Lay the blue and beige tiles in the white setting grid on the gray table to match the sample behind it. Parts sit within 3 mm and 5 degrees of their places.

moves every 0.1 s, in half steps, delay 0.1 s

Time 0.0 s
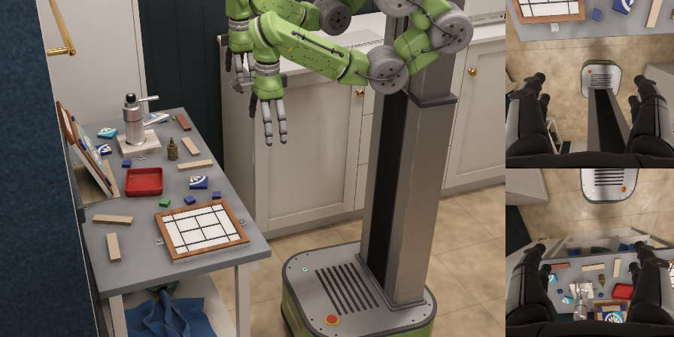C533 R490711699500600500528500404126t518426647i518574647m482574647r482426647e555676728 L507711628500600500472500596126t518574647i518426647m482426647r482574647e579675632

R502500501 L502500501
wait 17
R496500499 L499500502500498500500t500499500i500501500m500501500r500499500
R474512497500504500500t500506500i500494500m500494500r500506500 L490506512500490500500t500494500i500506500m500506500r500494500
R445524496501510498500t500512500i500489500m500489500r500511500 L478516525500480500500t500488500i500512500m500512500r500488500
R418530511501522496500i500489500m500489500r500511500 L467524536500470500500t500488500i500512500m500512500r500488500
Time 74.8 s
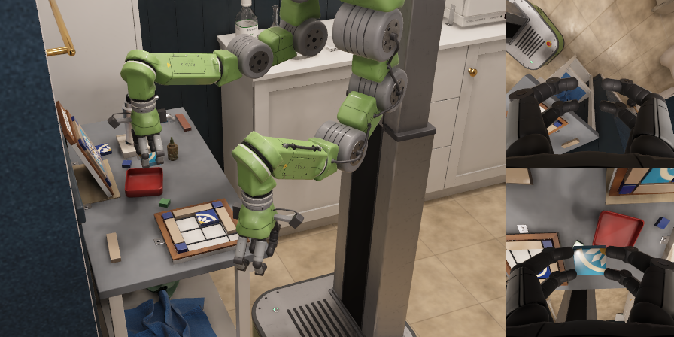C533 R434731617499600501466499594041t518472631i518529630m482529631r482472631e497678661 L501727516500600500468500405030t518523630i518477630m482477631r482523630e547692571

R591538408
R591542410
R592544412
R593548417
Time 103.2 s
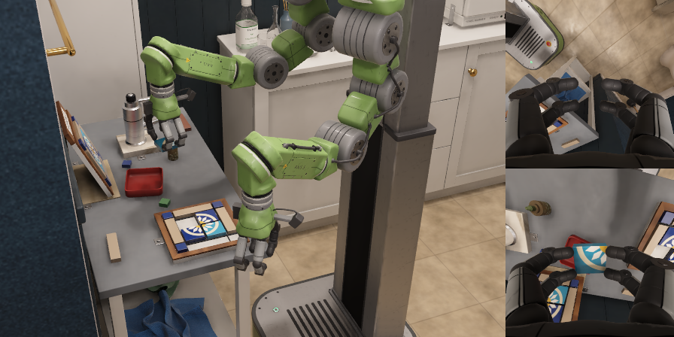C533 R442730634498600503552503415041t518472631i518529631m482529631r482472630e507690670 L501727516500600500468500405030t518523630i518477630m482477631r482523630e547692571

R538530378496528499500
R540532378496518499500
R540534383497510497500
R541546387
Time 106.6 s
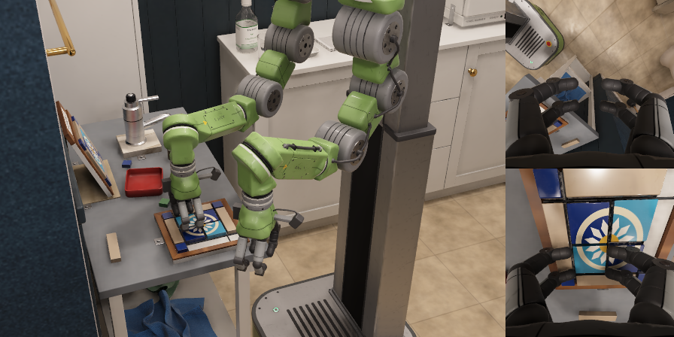C533 R457757589500600500535500406046t518469631i518531631m482531631r482470631e503701651 L501727516500600500468500405030t518523630i518477630m482477631r482523630e547692571

Rr500499500
Ri500501500r500499500
Rm500502501r500498500
Ri500501500
Rt500502500i500498500m500499500r500502500
R502488501t500505500i500495500m500495500r500505500
R499472504
R486460521500506500500i500495500m500495500r500505500
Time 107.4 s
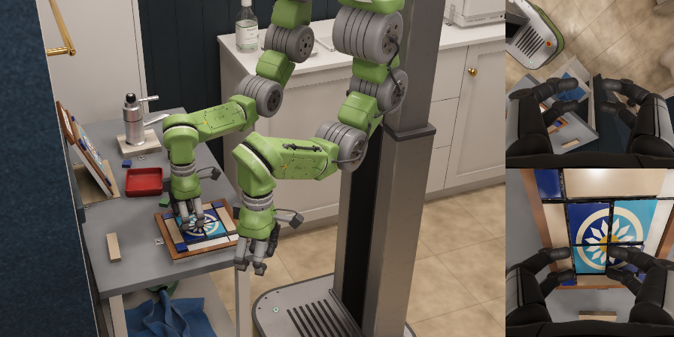C533 R457756589500600500535499406046t518469631i518531631m482531631r482470630e503701651 L501727516500600500468500405030t518523630i518477630m482477631r482523630e547692571

R472458546501514498500t500505500i500495500m500495500r500505500
R454464574502536494500t500505500i500495500m500495500
R439474595503558490500
R433486603501570488500t500499499i500498499m500498499
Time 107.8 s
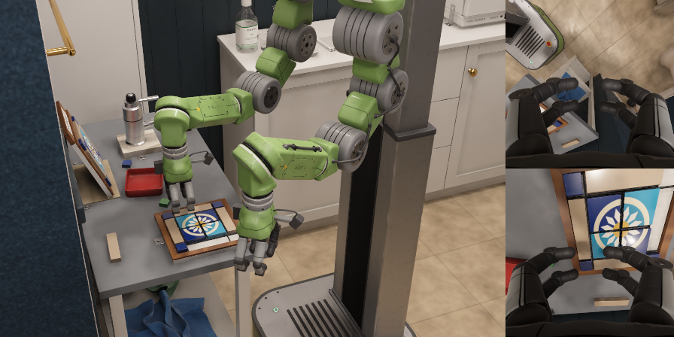C533 R451748597502600499522499402034t518475631i518525631m482525631r482476630e501699654 L501727516500600501468500405030t518523630i518477630m482477631r482523630e547692571

R433494603501576488500t500502498i500493497m500493497r500507497
R433498601499578489500t500499500i500499500m500499500r500501500
R435500602497580489500t500502500i500496499m500495499r500505499
R437502601495580490500t500500501i500503501m500503501r500497501
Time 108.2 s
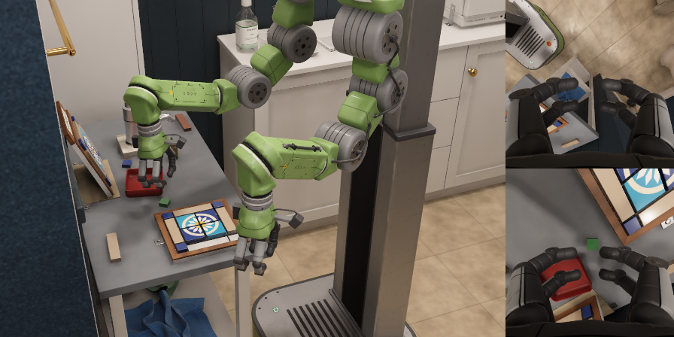C533 R437746619510599496468499405027t518477629i518520629m482520629r482480629e495699661 L501727516500600500468500405030t518523630i518477630m482477631r482523630e547692571

R437504601494580492500i500503501r500497501
R438506599494580492500
R440508597492580493500m500502501
R441512595489582495500
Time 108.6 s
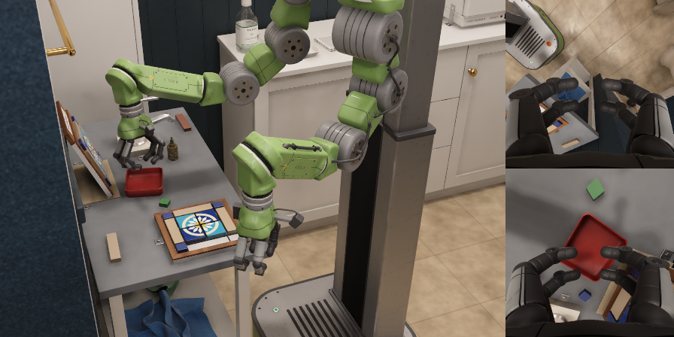C533 R423747640512598484420500440029t518477630i518522630m482522630r482477630e488701669 L501727516500600500468500405030t518523630i518477630m482477631r482523630e547692571

R444514594488582497500
R453516576492568500500
R468516551494550500500
R484510527498528501500
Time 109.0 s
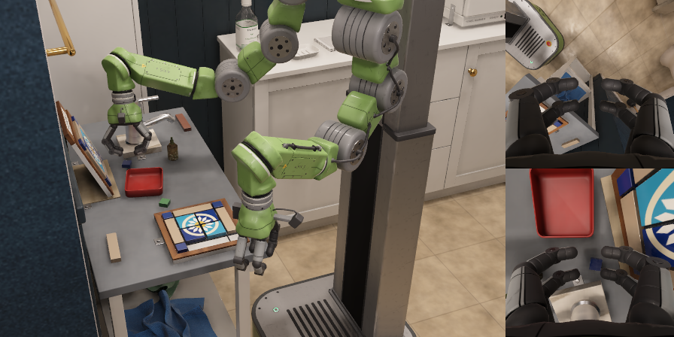C533 R410750658503596472400501494030t518477630i518523630m482523631r482477630e485703678 L501727516500600500468500405030t518523630i518477630m482477631r482523630e547692571

hold
hold
hold
hold
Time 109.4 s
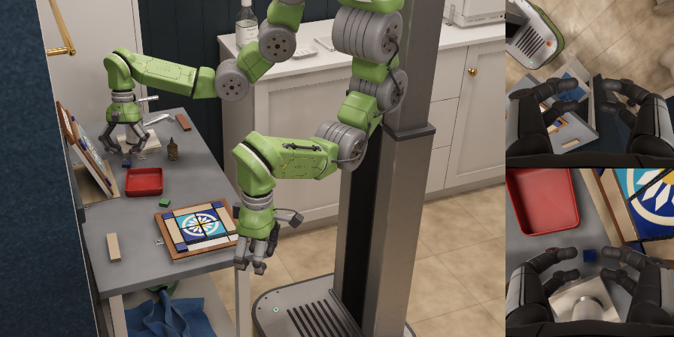C533 R408751662499596471400500506030t518477630i518523630m482523631r482477630e485704679 L501727516500600500468500405030t518523630i518477630m482477631r482523630e547692571

hold
hold
R502500499
hold
hold
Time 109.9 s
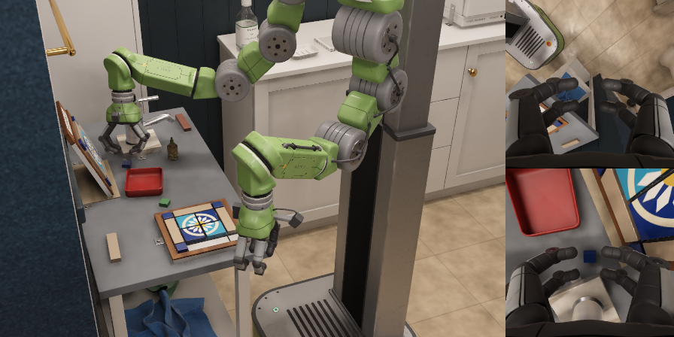C533 R408752661499596471400500506030t518477630i518523630m482523631r482477630e485704679 L501727516500600500468500405030t518523630i518477630m482477631r482523630e547692571

hold
R502518494
R500538487499502502500
R501536488
R502522492
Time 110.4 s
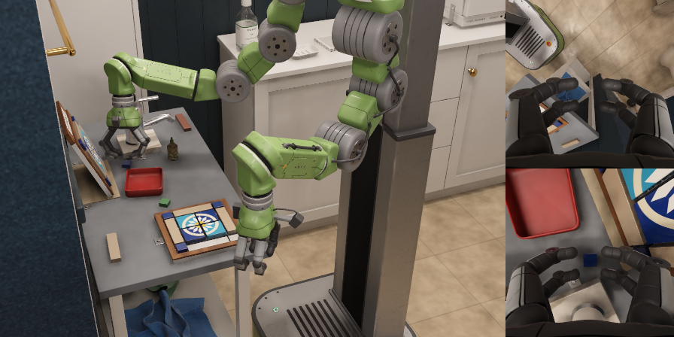C533 R408756660498596471400500506030t518477630i518523630m482523631r482477630e486704679 L501727516500600500468500405030t518523630i518477630m482477631r482523630e547692571

R501508496500500500500
hold
R502498501
hold
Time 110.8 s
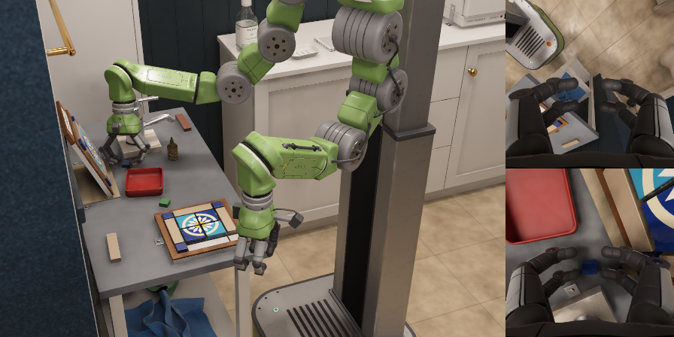C533 R408759659498596471400500507030t518477630i518523630m482523631r482477630e486705679 L501727516500600500468500405030t518523630i518477630m482477631r482523630e547692571

Rt500504500i500497500m500497500r500502500
Rt500506500i500495500m500495500r500505500
R502500501m500495500
Ri500495500m500495500r500505500
Rt500502500i500496500m500496500r500504500
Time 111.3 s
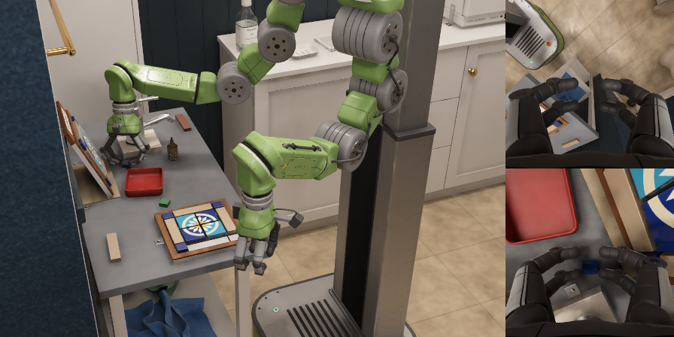C533 R408759659498596471400500507021t518482630i518519630m482519631r482480630e486705678 L501727516500600500468500405030t518523630i518477630m482477631r482523630e547692571

Rt500502500
Rt500498499i500498499m500498498r500502499
Rt500500499i500496498m500494497r500505498
Rt500500499r500505497
